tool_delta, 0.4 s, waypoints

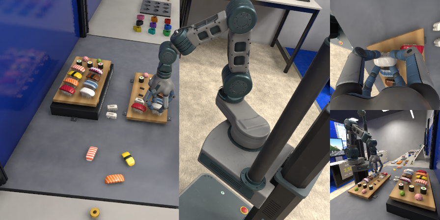R 72 785 892, -3 100 -4, -42 3 91, 42, tips 0 -29 157, 31 0 157, 0 32 157, -31 0 157. Base. Camera 1660, 9 67 74, 99 -13 0

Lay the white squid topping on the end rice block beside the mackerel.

R499499508500500503485t500507498i489501496m499487495r512501496 B500500500
